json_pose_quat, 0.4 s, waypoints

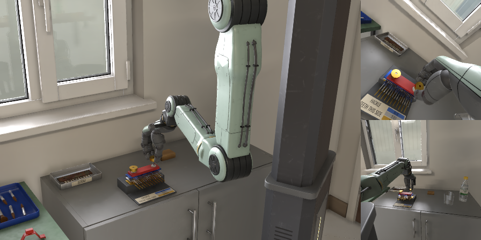R 460 -236 920, 0 0 -100, 89 -45 0, 21, tips 20 35 148, 31 75 150, 8 76 150, -14 52 67. Base. Camera -319 1050 1653, 43 -83 -36, -88 -47 2
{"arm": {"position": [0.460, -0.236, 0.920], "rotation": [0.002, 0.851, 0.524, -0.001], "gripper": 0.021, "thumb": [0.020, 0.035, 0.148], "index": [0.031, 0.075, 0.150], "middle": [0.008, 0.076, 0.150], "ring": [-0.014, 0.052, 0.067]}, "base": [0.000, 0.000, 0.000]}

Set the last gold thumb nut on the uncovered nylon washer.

{"arm": {"position": [0.460, -0.238, 0.917], "rotation": [0.002, 0.854, 0.521, -0.001], "gripper": 0.006, "thumb": [0.020, 0.046, 0.145], "index": [0.030, 0.070, 0.148], "middle": [0.007, 0.070, 0.147]}}
